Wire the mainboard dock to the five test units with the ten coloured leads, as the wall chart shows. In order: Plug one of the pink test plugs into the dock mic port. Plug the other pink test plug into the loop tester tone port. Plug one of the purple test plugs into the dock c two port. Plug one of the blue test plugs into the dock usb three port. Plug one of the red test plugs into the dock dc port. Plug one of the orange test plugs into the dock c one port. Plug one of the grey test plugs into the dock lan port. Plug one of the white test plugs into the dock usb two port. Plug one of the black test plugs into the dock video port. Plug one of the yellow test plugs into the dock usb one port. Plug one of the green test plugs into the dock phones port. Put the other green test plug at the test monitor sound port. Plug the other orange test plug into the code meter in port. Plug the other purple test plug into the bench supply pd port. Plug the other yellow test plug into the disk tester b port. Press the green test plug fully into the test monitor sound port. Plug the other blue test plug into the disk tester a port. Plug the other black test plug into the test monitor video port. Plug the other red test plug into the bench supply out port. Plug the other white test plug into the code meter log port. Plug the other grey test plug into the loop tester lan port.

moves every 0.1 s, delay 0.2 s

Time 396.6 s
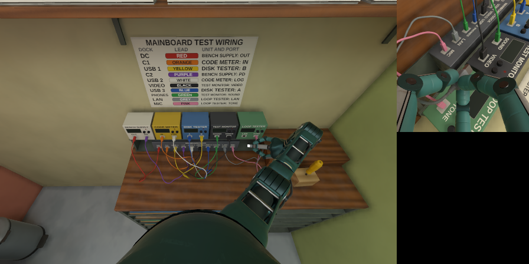C550 R570656359439558554474421556005t500485651i502501646m487508652e554612293 E500550

R496506505499532517500i495497497m515490491
R497509504496531517500t500509496i498499498m512491493
R496511504493531517500t500511495i497498498m514490492
R494511506489530517500t500508496i502501501m510492494
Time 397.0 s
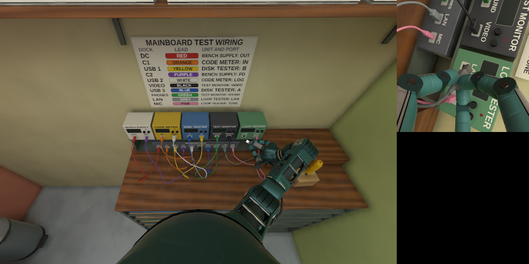C550 R569658363458545579519419556005t500485651i502501646m487508652e549624284 E500550

R492507511486529517500m510492494
R492503516485528517500m511492493
R492500515486527516500t500510495i498499499m512491492
R494500512487525515500t500511494i496498497m514490491
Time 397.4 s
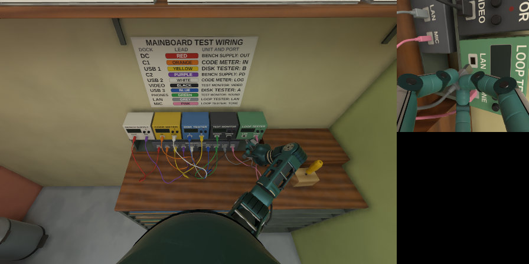C550 R568662365479550584555434552005t500485651i502501646m487508652e543631280 E500550

R494500508488520512500t500512494i495497497m514489491
R495501506491515509500i497498498m514489491
R496501503495509505500t500508496i502501501m510492494
Ri503501502m510492494
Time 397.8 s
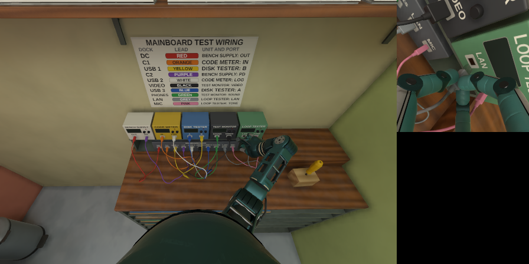C550 R565662370496563578582457538004t500485651i502501646m487508652e539631283 E500550

Rm510492494
Ri500500501m510492494
R501500500499500500500t500505498i503502502m506495497
R501500504498501500500m506495497
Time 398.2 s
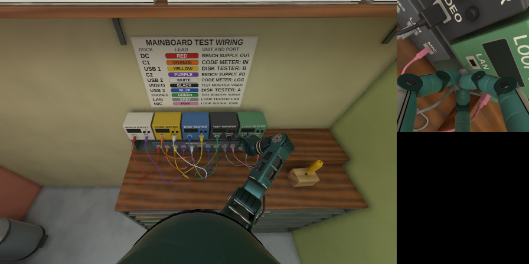C550 R564663371500566575587463533006t500485651i504502647m487508652e538631284 E500550

R501499507498501500500m506495497
R500500507m506494497
R500500505m506494496
R500500504m506494496
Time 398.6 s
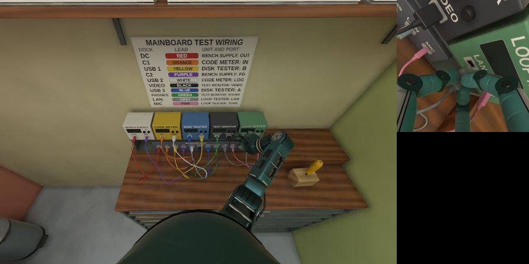C550 R565663372500568574587463533008t500484651i506503649m487508652e539629286 E500550

R500500504m506494496
R500500504m506494497
R500500504m506494497
Rt500507497i499499499m507493496
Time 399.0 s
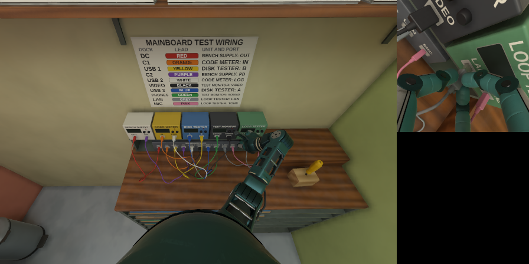C550 R565663374500568573587464533009t500484651i506504649m487508652e539628287 E500550

Rt500508496i497498498m509492494
Rt500509496i496497497m511491493
R500500502t500510495i495497497m512490492
Rt500513493i492496495m516488489
Rt500519490i488493491m522484484
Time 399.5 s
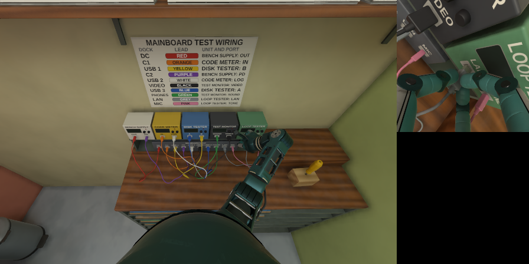C550 R565663375500568573587464534006t500485651i504502647m487508652e540628288 E500550

R500501503t500519489i488493491m523484483
R500502505t500519489m523484483
R499502507m523484483
R499503509t500519489i490494492m523483483
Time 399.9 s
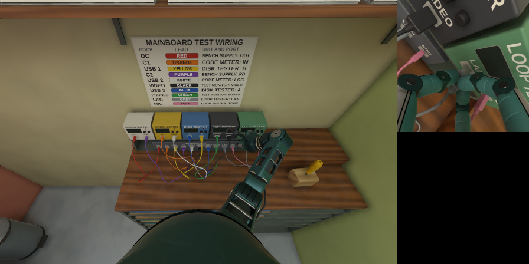C550 R565663375500568573587464533003t500485651i501501645m487507651e540628288 E500550

R499504510m523483483
R499503511i490494493m523483483
R499502513500500499500m523483482
R499503513i491495494m523483483
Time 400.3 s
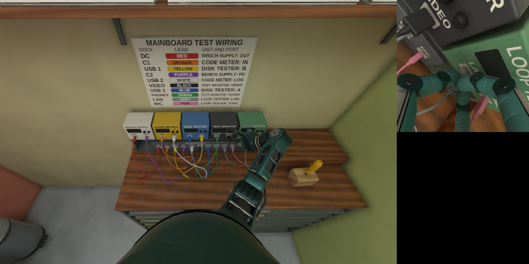C550 R565663377500568573587464533003t500485651i501500645m487507651e540627290 E500550

Rm523483482
Rt500518490i490494493m524486483
hold
R500503507t500517491i491495494m523487484
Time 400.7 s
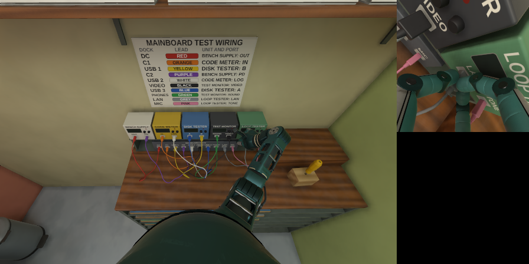C550 R565663379501568573587463533003t500485651i500500644m487507651e540626291 E500550

R500501501t500515493i494496496m521488487
R501500496t500514493i495497497m519489488
R501500496t500513494i496498498m518490489
Ri497498498
Rt500511495i499499500m515491492
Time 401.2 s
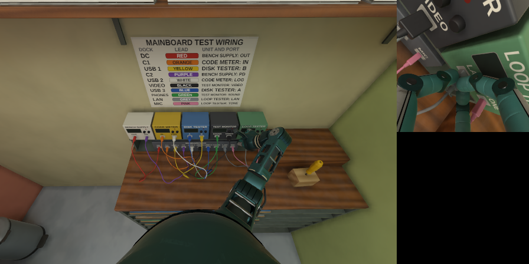C550 R565663377501568573587463533003t500485651i500500644m487507652e540627289 E500550

Rt500509496i501500501m513492493
Rt500510495i499499500m514492492
Rt500512494i498499498m516491490
Rt500509496i498499499m512493493
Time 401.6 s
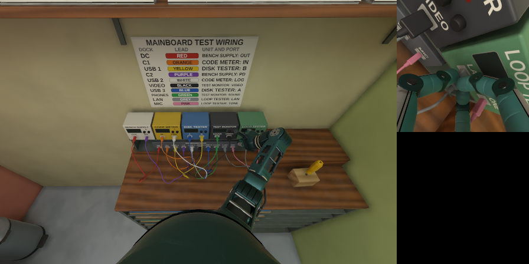C550 R565663377501568573587463533003t500484652i500500645m487507652e540627288 E500550

R500500500t500503499i499500500m504498498
R501500502t500499500i501500500m499500500
R501500501t500499500i502501500m499501500
R501500499t500498500i503502501m498501500
R500501497t500498500i503502501m498501500
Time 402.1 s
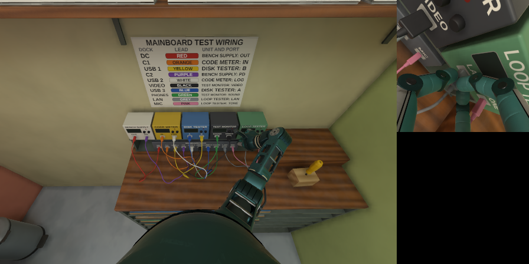C550 R565663377501568573587463533005t500483652i500500645m486508652e540627289 E500550

R500501495t500497500i503502501m497502500
R500500493t500497499m498501500
R500499491t500499500i507504502m498501500
Ri510506504
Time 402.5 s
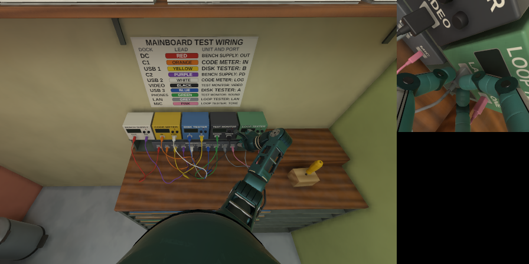C550 R565663376501568573587463533012t500480652i503502646m484509652e539627288 E500550

Ri511506505
Ri508505504
Ri505503503
Ri503502502
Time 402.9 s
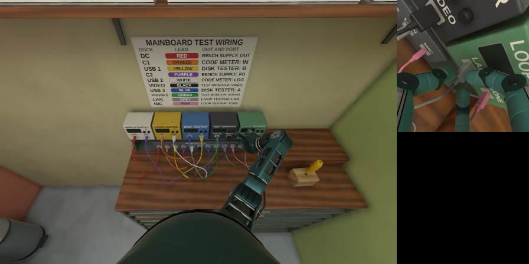C550 R565663374501568573587463533021t500479652i513508650m482510652e539629287 E500550

hold
R500497495
R500492486i501501500
R498487477502502500500
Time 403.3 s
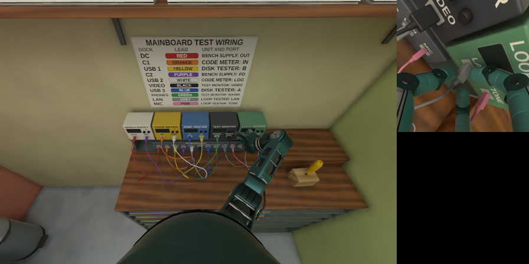C550 R565663374501568573587463533024t500479652i517510652m482510652e539629287 E500550

R495483470506505499500
R490483464508507498500
R485483460509507498500
R486488467508506499500
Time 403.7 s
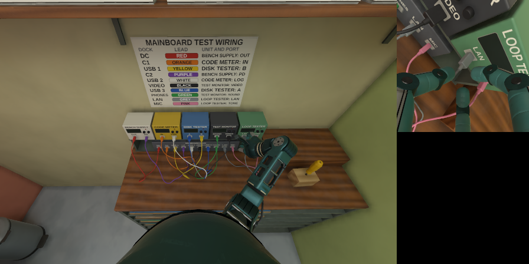C550 R564657364505564576588461527024t500479652i518510652m482510652e536634280 E500550

R492494483
hold
hold
hold
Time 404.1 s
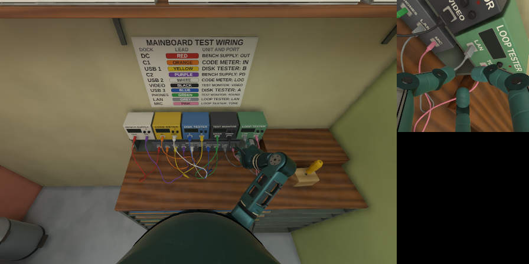C550 R560653354511558581589457518024t500479652i518510652m482510652e529642268 E500550

hold
R489497484504502500500t500497500i502501500m497502500
R479494468507504501500t500491500i507504500m492504500
R473494461507504501500t500486500i512507500m488507500
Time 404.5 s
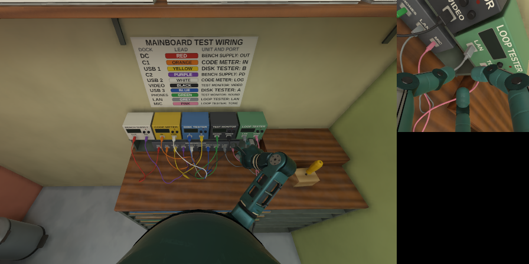C550 R560653353511557581589458518024t500479652i518510652m482510652e528642268 E500550

R473495464506504501500t500483500i515509500m485509500
R476498471505503502500t500483500i516510500m484509500
R481500478504502502500t500482500i517510500m483510500
R490500489t500482500i517510500m483510500
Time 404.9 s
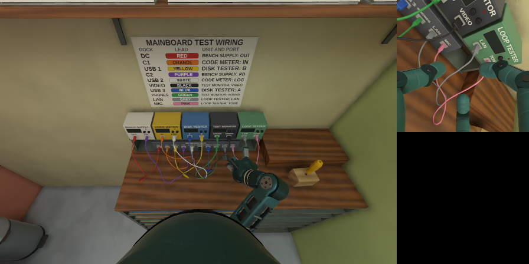C550 R549650339515550585590458508055t500463653i530518652m469518652e517648255 E500550

Rt500482500i517510500m483510500
R500500500t500482500i516509500m484509500
Rt500482500i516509500m484509500
Rt500484500i516509500m484509500
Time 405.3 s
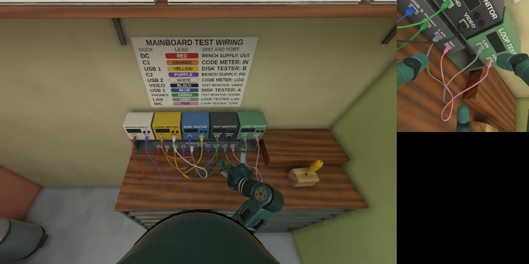C550 R546650334516548587591459506100t500441653i551529653m449529653e510649248 E500550

Rt500484500i515509500m485509500
hold
Rt500493499m495503499
Rt500498500
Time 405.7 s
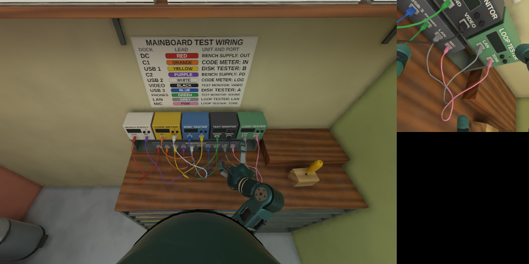C550 R546650334516548587591459506145t500419653i570541653m430541653e510649248 E500550

hold
hold
hold
hold
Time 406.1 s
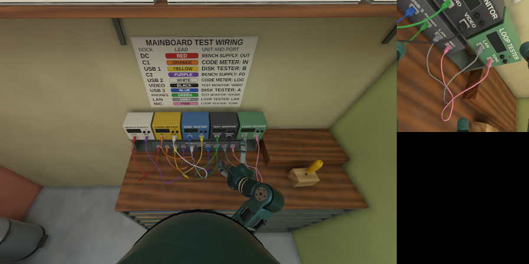C550 R546650334515548587591459506147t500415653i573542653m427542652e510649248 E500550

hold
hold
hold
hold
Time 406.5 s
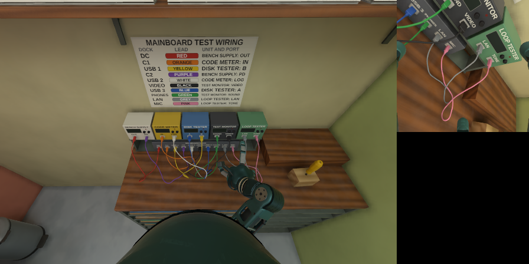C550 R546650334516548587591459506147t500416653i573542653m427542652e510649248 E500550

hold
hold
hold
hold
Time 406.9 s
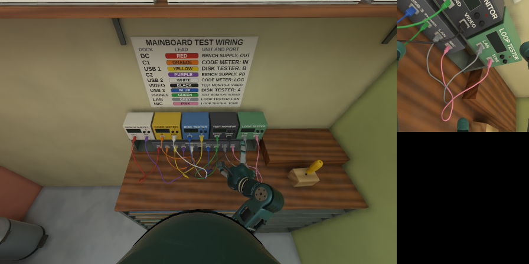C550 R546650334516548587591459506147t500416653i573542653m427542652e510649248 E500550

done
